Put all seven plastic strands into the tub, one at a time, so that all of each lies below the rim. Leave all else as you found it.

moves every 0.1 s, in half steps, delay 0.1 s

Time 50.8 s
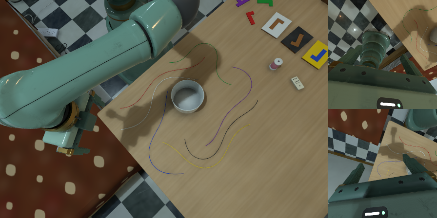C574 R447615274500600501524499597110e500570321 L507609394500600501476501403110e543534453

hold
R497498501
R494494499498500503500
R486486497494500510500
R478476495490500517500
R471464491485500523500 L499498502
R467452489481498530500
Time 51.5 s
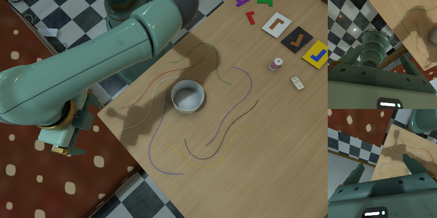C574 R444612273493600497523504597110e500572323 L507609394500600501476501403110e543535453

R467440489476498535500
R472430489471496539500
R479420484466492541500
R496414475462488539500e473558536
R518416464461482533500e456566526
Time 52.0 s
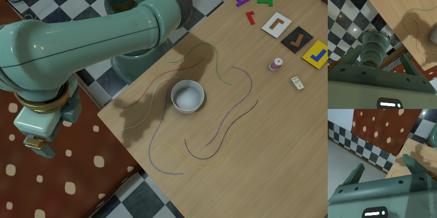C574 R437593269461587471512536592110e496586333 L507609394500600501476501403110e543534453

R543428455464472528500e435574514
R569444454470464525500e418574507
R590464461476456526500e405570502
R607488477483450527500e394568501
R616518498492444530500e386560503
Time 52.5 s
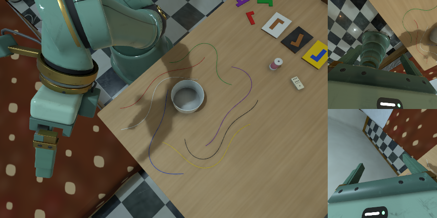C574 R450579259454566440479558579110e481600335 L507609394500600501476501403110e543534453

R624548516500438532500e378550501
R635570525503432524500e371534490
R650582531504426505500e373514468
R655584543512424482500e385492448
R645588565527428472500e400476437
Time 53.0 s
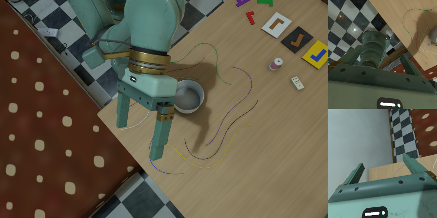C574 R484590262483555419430552550110e450611332 L507609394500600501476501403110e543534453

R622598598545434472500e412464433
R587612628559444480500e418454434
R542620651570456493500e422444434
R495618657574468507500e430430429
R454600639568480517500e440420428
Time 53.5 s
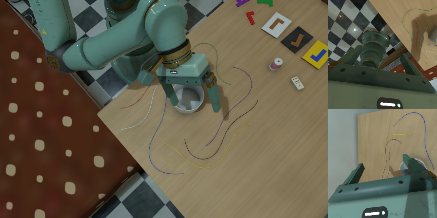C574 R511620292533584456419549532110e424598313 L507609394500600501476501403110e543534453

R434574603551490524500e453414428
R432548565535494524500e471412433
R433532543524496523500e483414440
R437524531518500521500e491420449
R441518524515502522500e500430459
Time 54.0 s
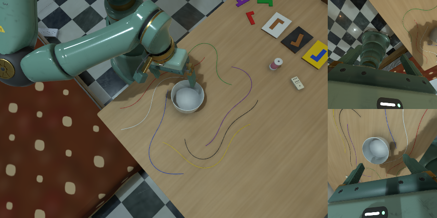C574 R496635313518598490410520538110e416578297 L507609394500600501476501403110e543535453

R444514519512502520500e503434465
R451510514509502517500e507444472
R459506512508502514500e507454479
R469504510508502511500e508468486
R480502507504502509500e508480490
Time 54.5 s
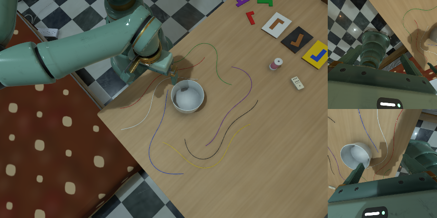C574 R484639318504600498409504540110e417566292 L507609394500600501476501403110e543535453

R489502503e506490494
hold
hold
hold
R497518501500500500460 L509506505487508502500
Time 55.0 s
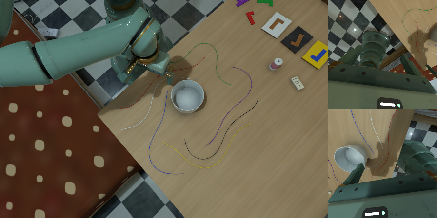C574 R481639318500600500409500541110e418563290 L507609394500600501476501403110e543534453

R497538501500500500460 L520512509475518504500
R499554502500500500460 L529514514467524507500
R501560503498500499460 L532514513464526507500
R499556502498500499472 L532516513461528508500
R499542502 L532516513458530506500
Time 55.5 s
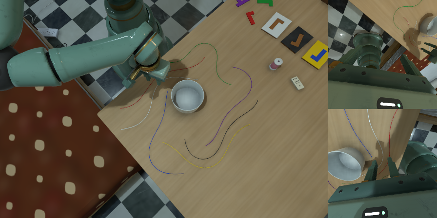C574 R481651319500600500409500541028e417572294 L513612396492597477460476412110e547546471

R500522500 L536516518455532507500
L537518520452534508500
L537518520451536510500
L536516522452536508500
L536514522453534506500
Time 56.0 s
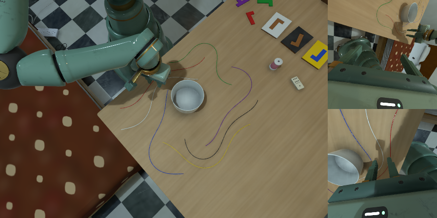C574 R481655319500600500409500541028e416577297 L522616400472579445442441445110e540564501

L534514521455532507500
L530512519459530507500
L527510517462528506500
L523508517465526506500
L519506515469522506500
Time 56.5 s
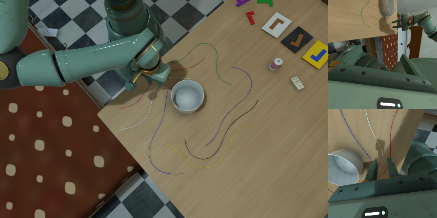C574 R481655318500600500409500541028e416577297 L531619406448549430437422491110e530578509

L511504509480514503500
hold
hold
hold
R499522502
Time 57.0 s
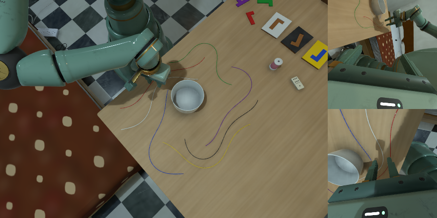C574 R481655318500600500409500541028e416577297 L532620407443542429438421502110e529581508

R502542501e495536525
R500546500
R500536500
R500526500
R500518500
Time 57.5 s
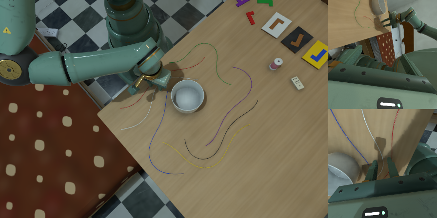C574 R481664319500600500409500541028e416583301 L532620407444543429438421502110e529581508

R500514500
R500512500
R500512500
R498514499
R498518499
R498520499
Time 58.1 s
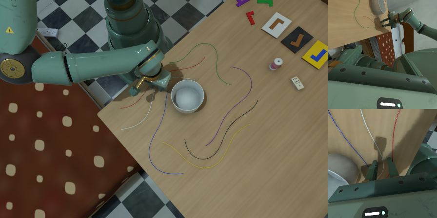C574 R481666319500600500409500541028e416585303 L532620407444543429438421502110e529581508

hold
hold
R500510500
R500500500500498500472
R499498502
R497498501500500500500
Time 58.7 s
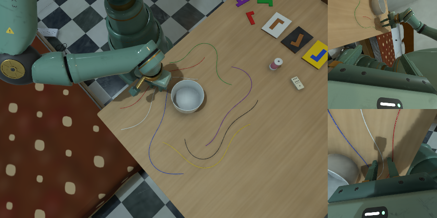C574 R481666318500600500409500541002e416584302 L532620407444543429438421502110e529581508

hold
R500494500
R500470500
R500438500
R501414498500498500500e502444464
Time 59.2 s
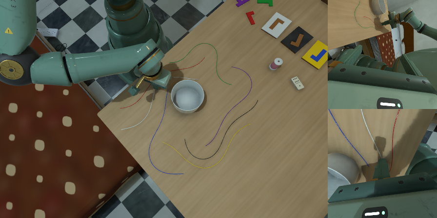C574 R481662319500600500409500541000e416580299 L532620407444543429438421502110e529581508

R504400500500494500500e509434459
R512396500500484500500e520426456
R521394500500474500500e531422457
R535394499501458503500e543434464
R545394497501444503500e547452473
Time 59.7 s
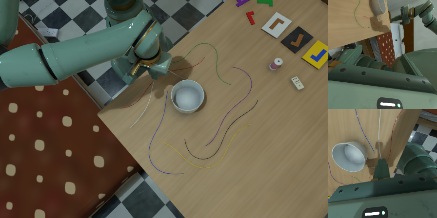C574 R484639319501600499405501531000e419565291 L532620407444543429438421502110e529581508

R554394498502432501500e545480484
R557394500502426501500
R556394499500428500500
R551396499500434500500
R541410500500448500500
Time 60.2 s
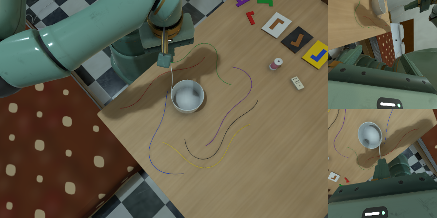C574 R498609318500600499405500468000e435560286 L532620407444543429438421502110e529581508

R530432500500462500500
R518460501500476500500
R509482500
R503496499500496500500
hold
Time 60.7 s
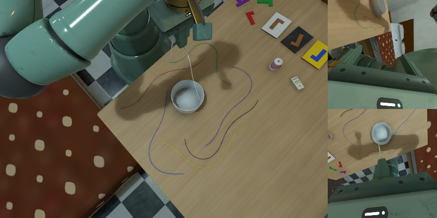C574 R504597318500600499416500446000e441559286 L532620407444543429438421502110e529581508

hold
hold
hold
hold
hold
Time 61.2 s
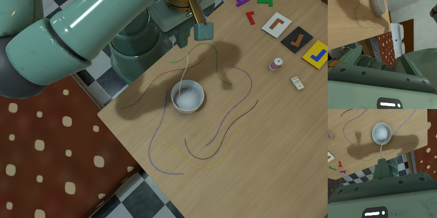C574 R504597318500600499416500445000e441559286 L532620407444543429438421502110e529581508

hold
hold
hold
hold
hold
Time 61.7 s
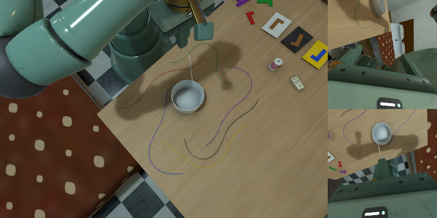C574 R504597318500600499416500445000e441559286 L532620407444543429438421502110e529581508

hold
hold
hold
hold
hold
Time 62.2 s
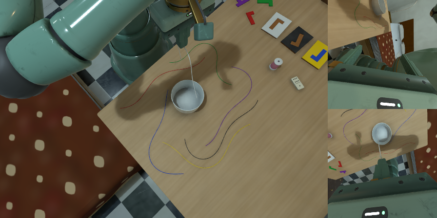C574 R504597318500600499416500445000e441559286 L532620407444543429438421502110e529581508

hold
hold
hold
hold
R499498502
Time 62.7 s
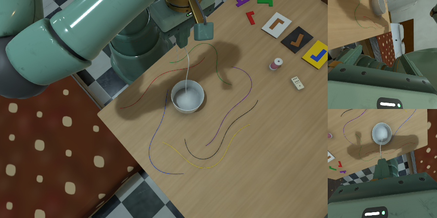C574 R504597318500600499416500445000e441559286 L532620407444543429438421502110e529581508

hold
hold
hold
hold
hold
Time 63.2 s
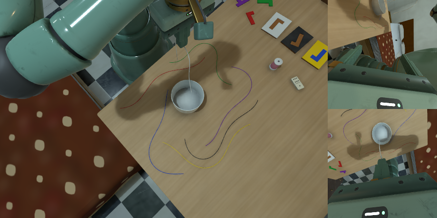C574 R504597318500600499416500445000e441559286 L532620407444543429438421502110e529581508

hold
hold
hold
hold
hold
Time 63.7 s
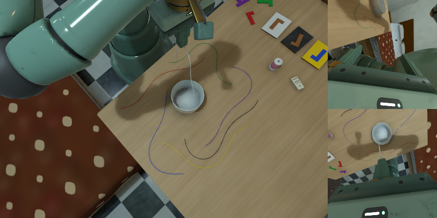C574 R504597318500600499416500445000e441559286 L532620407444543429438421502110e529581508

hold
hold
hold
hold
hold
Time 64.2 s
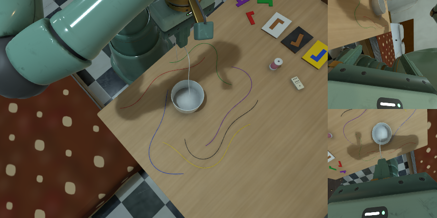C574 R504597318500600499416500445000e441559286 L532620407444543429438421502110e529581508

hold
hold
hold
hold
hold
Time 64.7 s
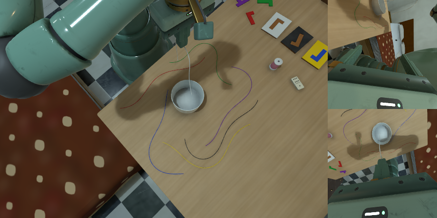C574 R504597318500600499416500445000e441559286 L532620407444543429438421502110e529581508

hold
hold
hold
hold
hold
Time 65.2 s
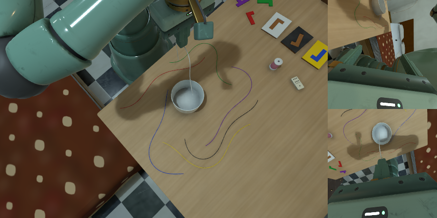C574 R504597318500600499416500445000e441559286 L532620407444543429438421502110e529581508

hold
hold
hold
hold
hold
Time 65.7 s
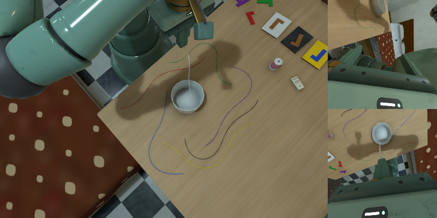C574 R504597318500600499416500445000e441559286 L532620407444543429438421502110e529581508

hold
hold
hold
R493520492
R490542481
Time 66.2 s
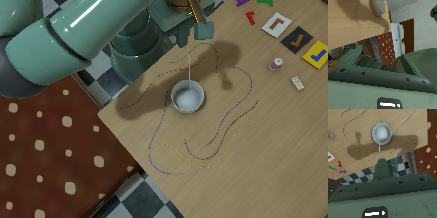C574 R504597318500600499416500445000e441559286 L532620407444543429438421502110e529581508

R497550469e475526509
R509544459
R522530448
R526520441
R527520439
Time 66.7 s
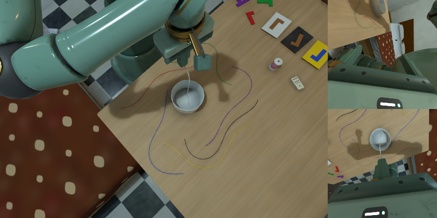C574 R506608308500600500416500445000e438565288 L532620407444543429438421502110e529580508

R522530444500504500500
R505550466500524500500e494536515
R481566489498550499500e472532514
R449564506498580499500e442504506
R427550516498602499500e423476498
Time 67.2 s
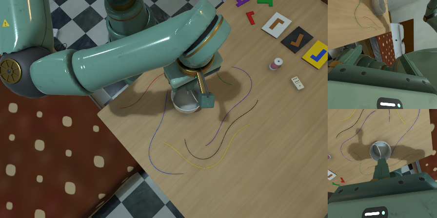C574 R506620299500600500405500467000e433571290 L532620407444543429438421502110e529581508

R424538533498614499500e428470499
R436536554500616500500e448482503
R471530573502616501500e490504506
R506524584501616503500e529536509
R540520580501616503500e561564518
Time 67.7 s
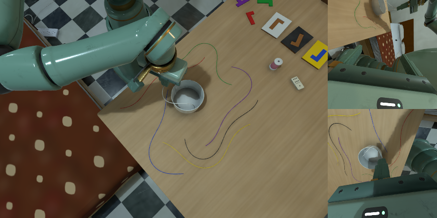C574 R493629311500600500423501564000e425571292 L532620407444543429438421502110e529580508

R564520570500616500500e578574528
R581520547500616500500e587568532
R589520525500616500500e587554532
R592520494501616498500e579540530
R585520470501616498500e564526524
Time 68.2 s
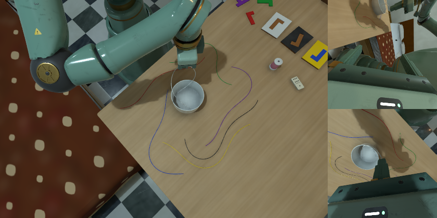C574 R509635324500600500506501600000e442585298 L532620407444543429438421502110e529581508

R563528448501616498500e540516518
R536536435498618499500e514512512
R494550437499618497500e478510506
R461564446499614497500e452512503
R454576463499606497500
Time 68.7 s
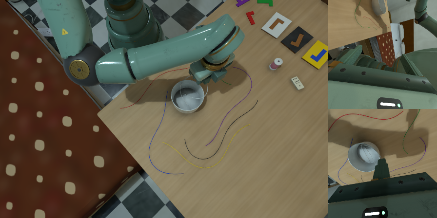C574 R521645311500600500594500535000e448590302 L532620407444543429438421502110e529580508

R461582476498598499500
R464566478498576499500
R463542475500554500500
R474520481500530500500
R489506491
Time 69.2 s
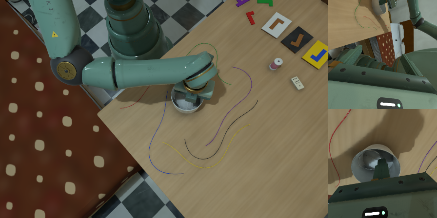C574 R512661304500600500595500469000e441593305 L532620407444543429438421502110e529581508

R498500499
hold
hold
hold
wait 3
R497498501500500500518
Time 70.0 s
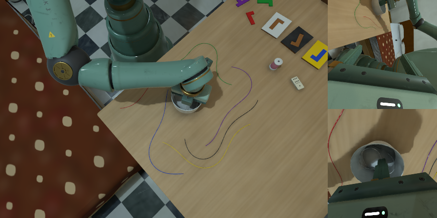C574 R511661303500600500594500465000e440593305 L532620407444543429438421502110e529581508

hold
hold
R500500500
R500492500
R500480500
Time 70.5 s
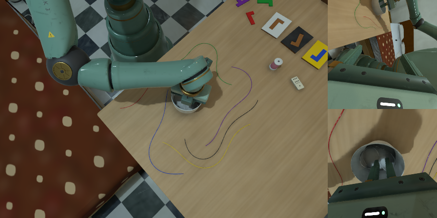C574 R510661303500600500594500465018e440593304 L532620407444543429438421502110e529581508

R500466500
R500454500
R500444500
R500440500
R496440503500486500510e495474481
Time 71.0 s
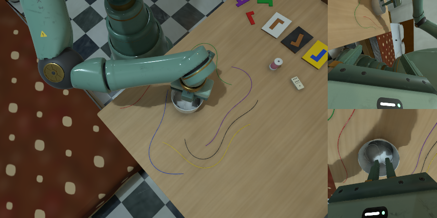C574 R511649303500600500594500465018e439587300 L532620407444543429438421502110e529581508

R492440507500462500500e491472479
R482446513500442500500e485470478
R470456520502430501500e477468480
R459474528502424501500e469472485
R452490533502418501500e464478491
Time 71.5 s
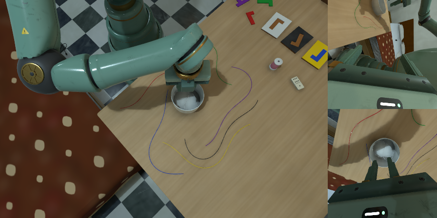C574 R506637306500600500600500508028e435581295 L532620407444543429438421502110e529581508

R448504535500410500500e461486496
R448508535500406500500e462486499
R448512535499400502500e463488500
R451512535499398502500e468486500
R450514536502398501500e467488502
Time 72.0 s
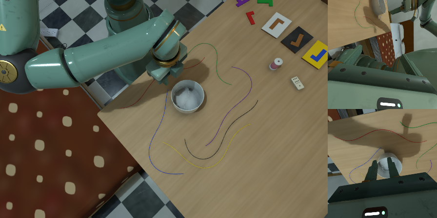C574 R493638316501600499560500580028e425576294 L532620407444543429438421502110e529581508

R451514535502400501500e467486502
R452522533499402502500e471490502
R457530529499406502500e476496505
R464538523500414500500e478506511
R477540517500422500500e484512512
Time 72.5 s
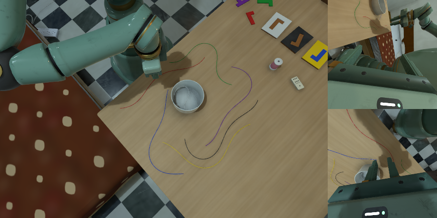C574 R481644324500600500477500597028e417574295 L532620407444543429438421502110e529581508

R485538510500428500500e495512509
R494530503500432500500e503508504
R497522501500448500500
R500508500500474500500
hold
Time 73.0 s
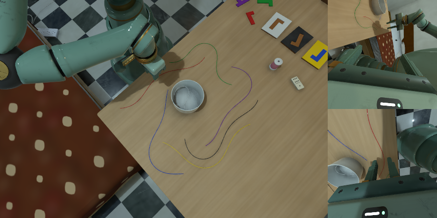C574 R479652326500600500428500570028e416576297 L532620407444543429438421502110e529581508

hold
hold
R501530507
R502560513
R500562512
R500548504
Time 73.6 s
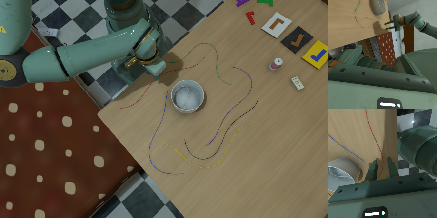C574 R479658327500600500428500569028e416581300 L532620407444543429438421502110e529581508

R500532500
R500520500
R500510500
hold
hold
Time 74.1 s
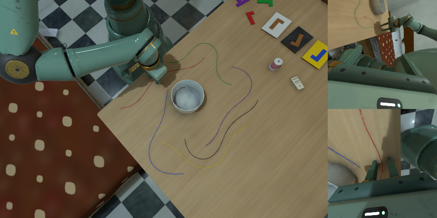C574 R479666327500600500428500569028e416586304 L532620407444543429438421502110e529581508

R500502500500500500472
hold
hold
R500502500500500500506
hold
